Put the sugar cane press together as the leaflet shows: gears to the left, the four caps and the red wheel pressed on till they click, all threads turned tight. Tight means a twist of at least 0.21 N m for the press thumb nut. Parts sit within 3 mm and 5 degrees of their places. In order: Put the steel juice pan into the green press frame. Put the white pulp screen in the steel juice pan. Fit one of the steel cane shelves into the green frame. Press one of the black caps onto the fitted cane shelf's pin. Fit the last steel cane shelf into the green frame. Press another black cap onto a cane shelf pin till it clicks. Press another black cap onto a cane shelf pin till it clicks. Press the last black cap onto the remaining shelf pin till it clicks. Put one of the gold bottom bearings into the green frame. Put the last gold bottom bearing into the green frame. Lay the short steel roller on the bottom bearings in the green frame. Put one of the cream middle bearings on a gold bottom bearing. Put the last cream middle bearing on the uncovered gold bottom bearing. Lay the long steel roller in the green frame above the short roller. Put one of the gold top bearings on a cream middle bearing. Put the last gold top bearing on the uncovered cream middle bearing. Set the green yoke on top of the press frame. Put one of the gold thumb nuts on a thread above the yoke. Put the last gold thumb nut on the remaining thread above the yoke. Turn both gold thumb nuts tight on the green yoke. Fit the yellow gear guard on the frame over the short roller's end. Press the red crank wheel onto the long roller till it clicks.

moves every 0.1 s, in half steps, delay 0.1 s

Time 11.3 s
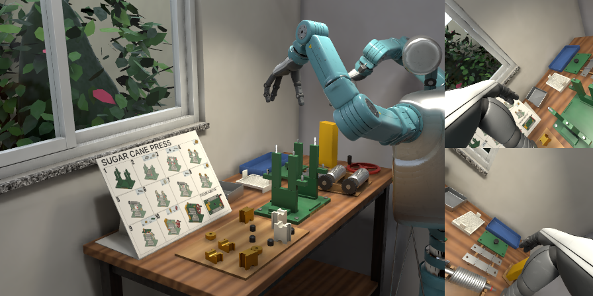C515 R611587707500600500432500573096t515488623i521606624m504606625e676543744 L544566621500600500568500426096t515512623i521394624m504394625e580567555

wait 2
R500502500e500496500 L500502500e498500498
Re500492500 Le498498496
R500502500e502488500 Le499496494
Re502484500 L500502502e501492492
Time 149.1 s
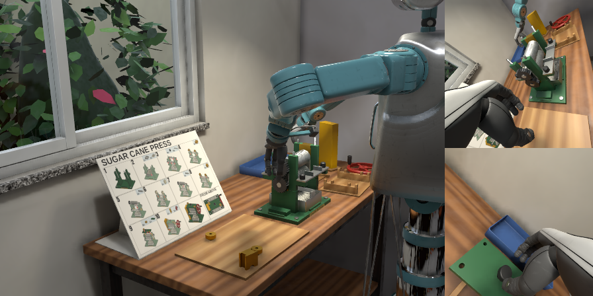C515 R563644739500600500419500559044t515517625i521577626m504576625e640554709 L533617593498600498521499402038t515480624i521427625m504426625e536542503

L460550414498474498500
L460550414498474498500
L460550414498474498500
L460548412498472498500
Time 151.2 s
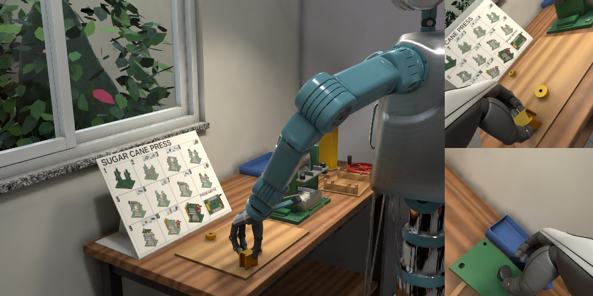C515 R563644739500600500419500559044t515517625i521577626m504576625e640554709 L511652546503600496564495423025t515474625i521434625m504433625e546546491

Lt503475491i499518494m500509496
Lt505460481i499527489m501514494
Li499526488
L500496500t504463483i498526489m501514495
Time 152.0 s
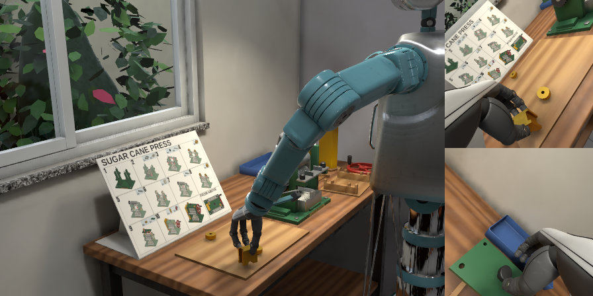C515 R563644739500600500419500559044t515517625i521577626m504576625e640554709 L511647546503600495562494422021t511471624i524437625m504434626e549544488

L508424539502528500500t507489497i497508497m501505498
L517422554500532500500t504492498i499506498m500503499
L528420569500536498500t502491498i500509498
L537424578500536498500t501484496i500513497m500504499
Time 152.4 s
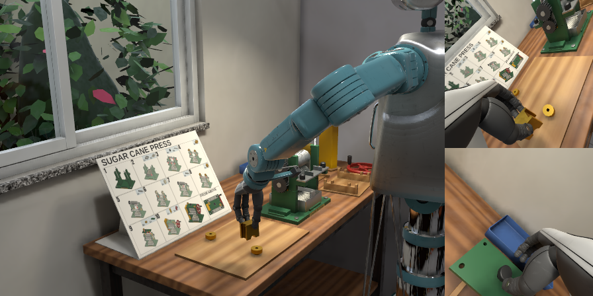C515 R563644739500600500419500559044t515517625i521577626m504576625e640554709 L513632554502600495547495412022t517473624i521434625m504436625e553541484

L543428582500536500500t501475492i499518494m500507498
L544432584500534500500t501474491
L546436585500532500500t501476492m500507497
L548438585500532500500t501479493i500515495m501506498
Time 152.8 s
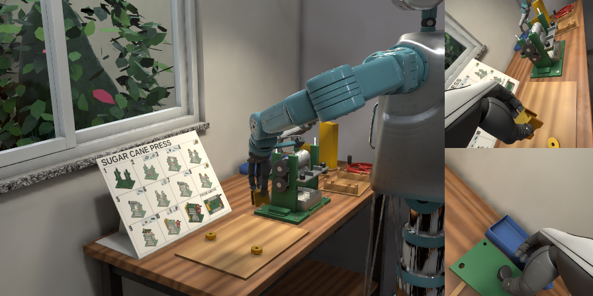C515 R563644739500600500419500559044t515517625i521577626m504576625e640554709 L522616571501600494522494403021t517472624i521435626m504436625e549541488

L550442585500532500500t501480494i500514496
L550444589500530498500t501482495i500513496m501505498
L548446591500530498500t501483495i499512496m500505498
L546450595502532500500t501485496i499511497
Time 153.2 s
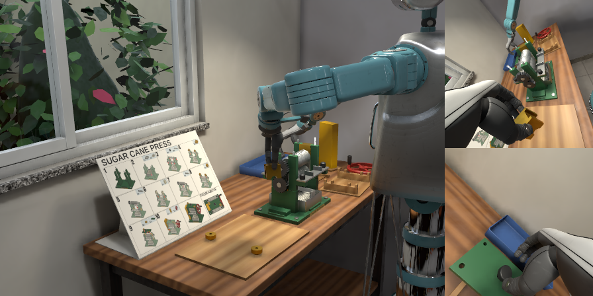C515 R563644739500600500419500559044t515517625i521577626m504576625e640554709 L533604590500600494498494400021t516472624i521435626m504436625e539541499

L543454596502532500500t501486496m500504499
L539460600500534498500
L535466604500534500500t500487497
L527480605502536500500i500510497
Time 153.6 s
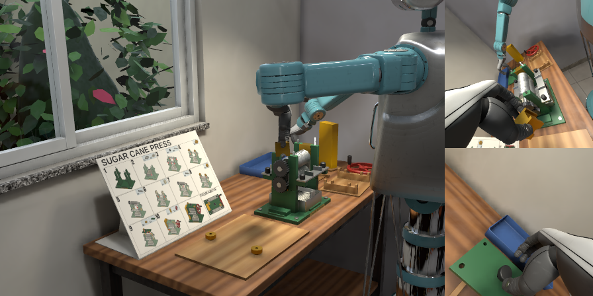C515 R563644739500600500419500559044t515517625i521577626m504576625e640554709 L542594610499600494474494404022t516473625i521435626m504436626e527539519

L519496602502538500500t500488497i500509497
L508516583500536500500t500488497m500503498
L503532558500530500500i499508498m500503499
L499540532502520500500i499509498
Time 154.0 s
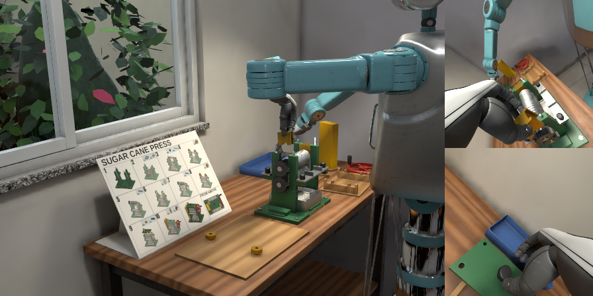C515 R563644739500600500419500559044t515517625i521577626m504576625e640554709 L546593632497600495449494414022t515473625i521436626m504436625e523541544

L499538510502510500500t502484496i499511497m500505499
L500524500t502485496m500505498
Lt502487497i500509497m500504498
Lt501489497i500508497
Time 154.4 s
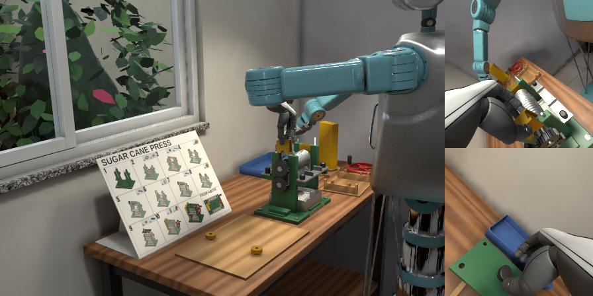C515 R563644739500600500419500559044t515517625i521577626m504576625e640554709 L546601636497600495440495420022t515473625i521436626m504436626e523545550

Li500508498m500503499
Lt501487497i499509498
L500498498506504501500t502475492i499516495m500507498
L502498498512508501500t504463484i499525489m501512495
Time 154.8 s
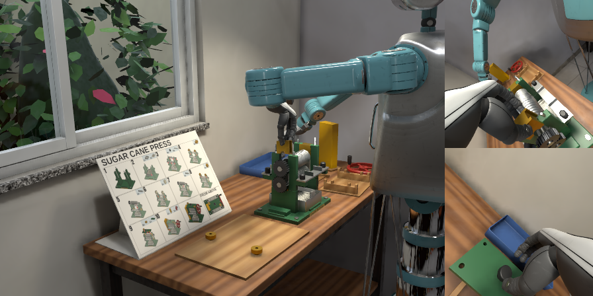C515 R563644739500600500419500559044t515517625i521577626m504576625e640554709 L546601636497600496440495420022t515473625i521436626m504436625e523545550

L502500496514510501500t504462483i499526488m501513494
L502500496512510501500t504463484i497525489
Lt505464485i494522491
L502498500502502500500t507466487i495521492m500513495
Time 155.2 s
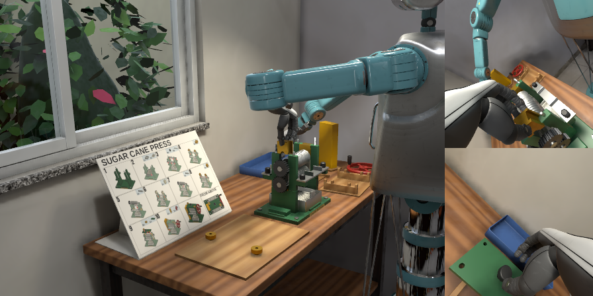C515 R563644739500600500419500559044t515517625i521577626m504576625e640554709 L547601635496600505435501424021t513472625i525438625m505435626e523548546

Lt507469488i500520493m500510496
Lt506471490i499518493m500509497
Lt504475491i500516494m500507497
L500500500500496500500t502477493i500515495m500506498
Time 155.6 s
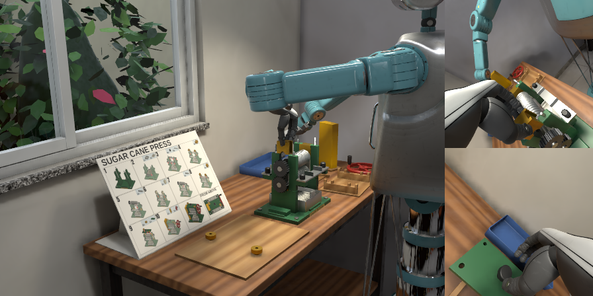C515 R563644739500600500419500559044t515517625i521577626m504576625e640554709 L547601636496600506435502424021t516473625i520436626m504437625e523548546

L502500500498492502500t502478493
L504502500498492502500t502477493
L502506502
L500508500t502475491i500517494m500507497
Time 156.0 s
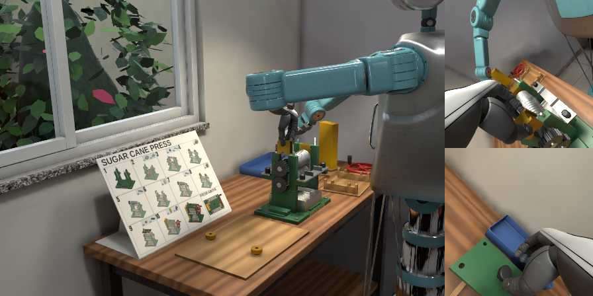C515 R563644739500600500419500559044t515517625i521577626m504576625e640554709 L547601636495600505438501422021t516473625i520436626m504437625e523547546

L500508500t502474491
L500504500m501508497
Lt503472490i499519493
hold
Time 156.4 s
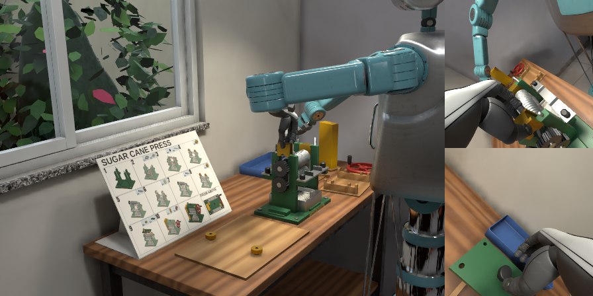C515 R563644739500600500419500559044t515517625i521577626m504576625e640554709 L547603636495600505438501421021t515472625i521436626m504436625e523548546

hold
R500526498 L500512498t504473491
R500550496t500504500i500497500m500498500 L500528498t504474491i499517494
R500554498t500506500i500495500m500495500 L500534500
